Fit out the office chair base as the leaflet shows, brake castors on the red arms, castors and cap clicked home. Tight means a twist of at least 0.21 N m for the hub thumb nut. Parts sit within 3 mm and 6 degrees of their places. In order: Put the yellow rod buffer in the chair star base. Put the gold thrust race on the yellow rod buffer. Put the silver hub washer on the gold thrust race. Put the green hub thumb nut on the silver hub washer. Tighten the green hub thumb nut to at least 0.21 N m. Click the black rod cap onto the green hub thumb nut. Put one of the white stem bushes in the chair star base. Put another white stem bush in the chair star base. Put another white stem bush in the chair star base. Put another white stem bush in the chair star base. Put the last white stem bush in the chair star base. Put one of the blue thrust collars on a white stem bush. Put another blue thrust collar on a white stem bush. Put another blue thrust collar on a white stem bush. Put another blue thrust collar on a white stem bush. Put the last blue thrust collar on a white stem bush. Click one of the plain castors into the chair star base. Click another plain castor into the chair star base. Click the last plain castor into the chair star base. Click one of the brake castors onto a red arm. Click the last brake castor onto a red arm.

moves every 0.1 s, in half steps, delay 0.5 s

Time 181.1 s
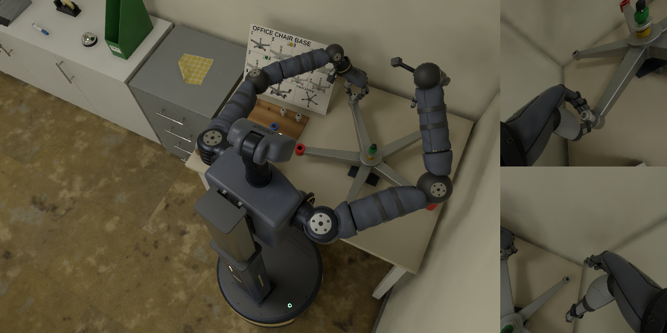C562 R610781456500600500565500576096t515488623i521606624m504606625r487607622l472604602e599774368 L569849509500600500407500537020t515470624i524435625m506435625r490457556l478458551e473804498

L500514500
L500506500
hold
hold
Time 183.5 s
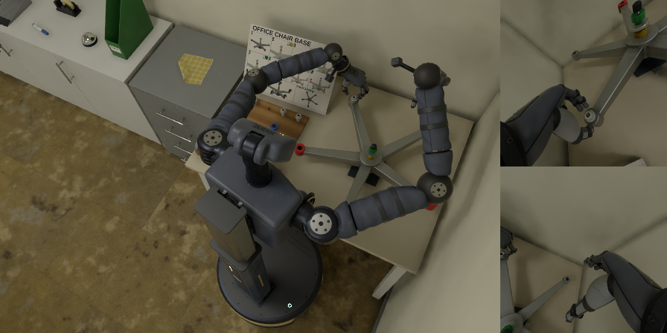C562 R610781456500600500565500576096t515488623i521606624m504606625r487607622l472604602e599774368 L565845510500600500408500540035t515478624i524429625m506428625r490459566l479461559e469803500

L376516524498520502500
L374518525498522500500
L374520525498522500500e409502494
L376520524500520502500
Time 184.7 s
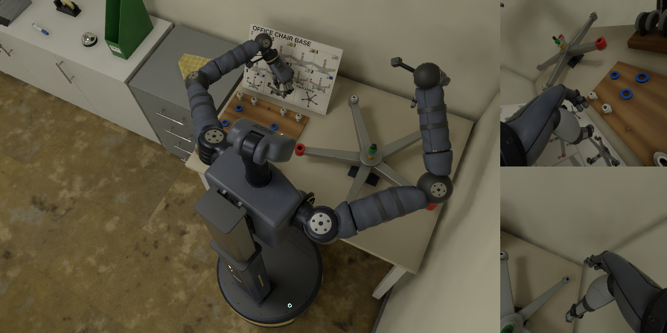C562 R610781456500600500565500576096t515488623i521606624m504606625r487607622l472604602e599774368 L489852526501600500433501574035t515478624i524429625m506428625r490460566l479461560e411807502

L469524506498506502500
L486514502
hold
hold
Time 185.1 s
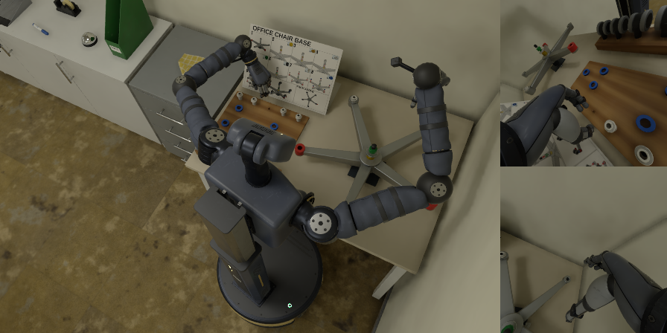C562 R610781456500600500565500576096t515488623i521606624m504606625r487607622l472604602e599774368 L467859530501600500444500583035t515478624i524429625m506428625r490460566l479461560e401806499

hold
hold
L502510500i500499501
L502522500t501495499i500501500m500503499r500500499l500500499
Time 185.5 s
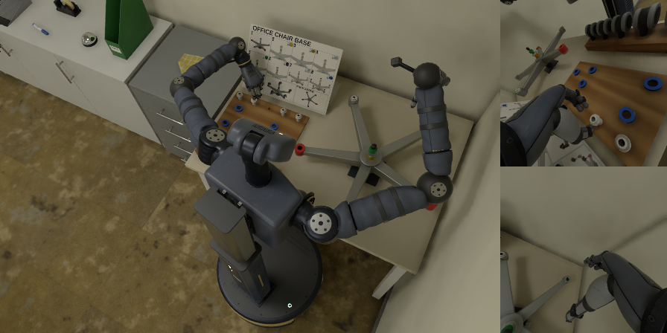C562 R610781456500600500565500576096t515488623i521606624m504606625r487607622l472604602e599774368 L462863531500600500446500584035t515478624i524429625m506428625r490460566l479461560e400807498

L502538498t500501500i500499500m500501500r500501500l501500500
L502546498t500501501i500501500
L500542500t500502501l500500501
L500528500m500499500
L500512500r500499500
hold
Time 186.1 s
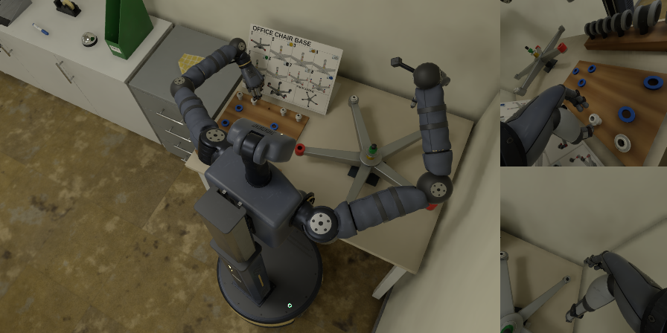C562 R610781456500600500565500576096t515488623i521606624m504606625r487607622l472604602e599774368 L463866531500600500446500584032t515476623i524429625m506429625r490460566l478461559e400808498

hold
Lt500491500i500508500m500508500
Lt500488500i500512500m500512500
Lt500496500i500504500m500503500
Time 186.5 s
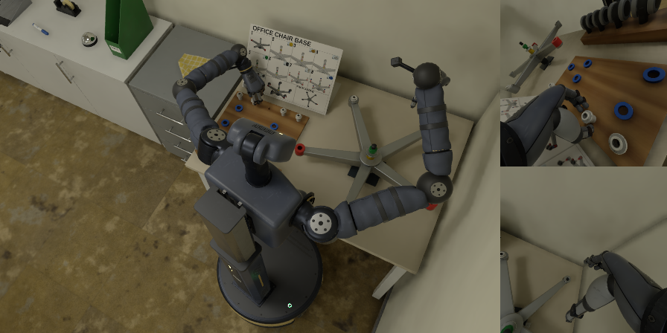C562 R610781456500600500565500576096t515488623i521606624m504606625r487607622l472604602e599774368 L463873531500600500446500584034t515478624i524429625m506429625r490460566l478461560e401810498

Lt501494498i499502499m500501499r500500499l501500499
Lt501486495i499503498m500504497r500500497l501500497
Lt502481494i499508497m499508496
L500494500t501484495r500500497l501500497
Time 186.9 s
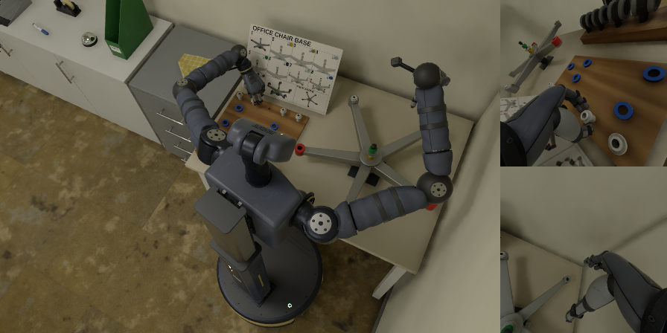C562 R610781456500600500565500576096t515488623i521606624m504606625r487607622l472604602e599774368 L463873531500600500446500584022t515472625i524435626m506434626r490460566l478461560e401810498

L500482500i499509498m499510497r500500497l501500497
L503466495500502500500m500509497
L508454488t501484495r500500497l500500498
L521448468r500500497l500500498
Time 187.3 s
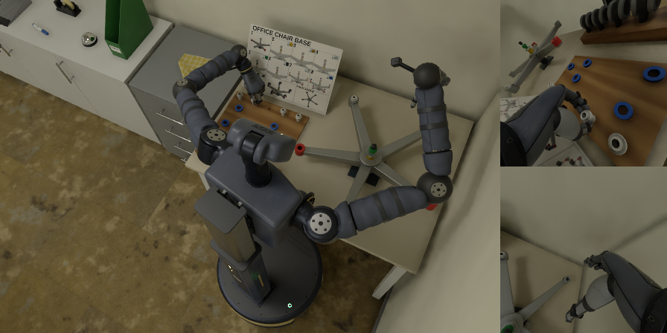C562 R610781456500600500565500576096t515488623i521606624m504606625r487607622l472604602e599774368 L463873531500600500446500584020t515469624i524435625m506434625r490460564l479461558e401810498

L538446438500502500500
L554448417500504500500r500499497l500499498e487482496
L564454405500504500500e496482501
L567460399500504500500
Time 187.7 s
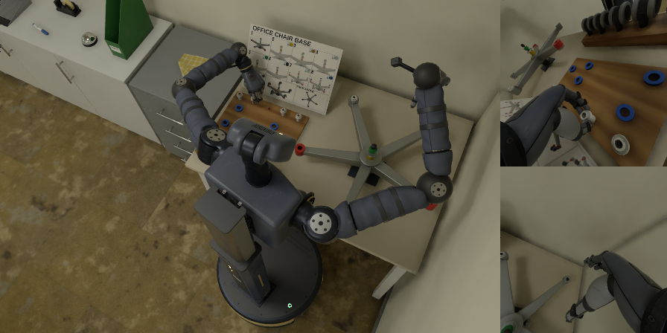C562 R610781456500600500565500576096t515488623i521606624m504606625r487607622l472604602e599774368 L464867530500600500447500585019t515470624i524436625m506435625r490460561l479461555e400808498

L567462397498504498500
L567464397498504498500r499499499l500499499
L569466396
L569470396500504500500
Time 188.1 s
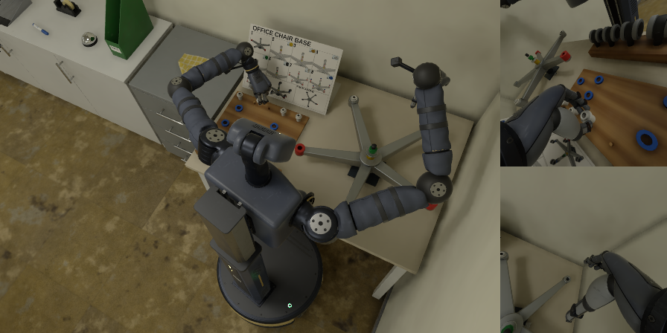C562 R610781456500600500565500576096t515488623i521606624m504606625r487607622l472604602e599775368 L474856514499600500448499586019t515470624i524436625m506435625r490459557l479460552e398805497

L568472394t500484495r500498499l500499499
L568472394500504498500e567500523
L568474394498504498500e579496522
L564482401498504500500e585500519
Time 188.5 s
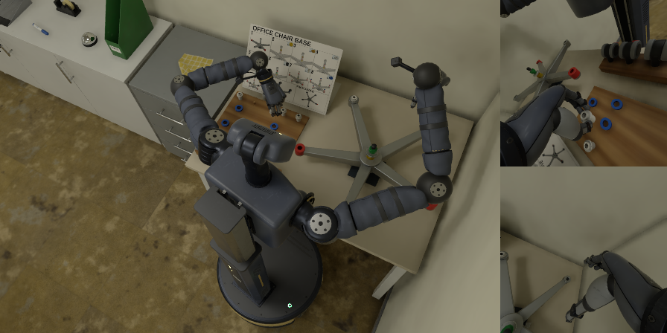C562 R610781456500600500565500576096t515488623i521606624m504606625r487607622l472604602e599774369 L488849492500600500451500587019t515470624i524436625m506435625r490458557l478459551e403805500

L557490412e584504513
L545498431500502498500e566506506
L528506454500502498500e545506502
L514508477e524504500
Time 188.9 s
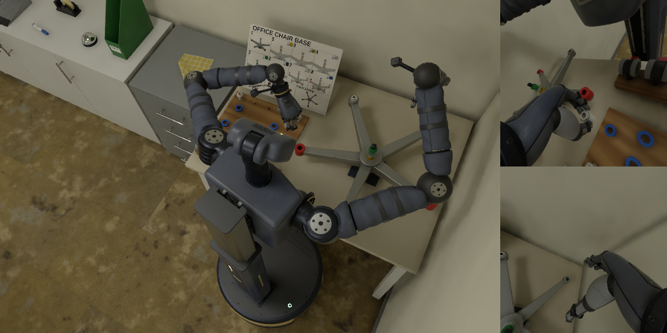C562 R610781456500600500565500576096t515488623i521606624m504606625r487607622l472604602e599774368 L502843469500600500454500589019t515470624i524437625m506435625r490457556l478458551e418805505

L505504493
hold
hold
L494506501
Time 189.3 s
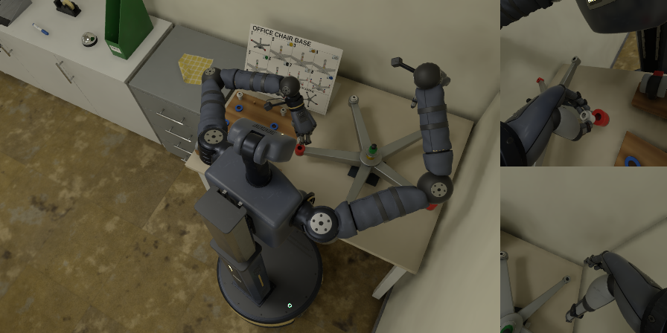C562 R610781456500600500565500576096t515488623i521606624m504606625r487607622l472604602e599774368 L512842454499600500455499589019t515470624i524437625m506435625r490457556l478458550e432806506

L490512502
L486516502
L484518503
L490520502
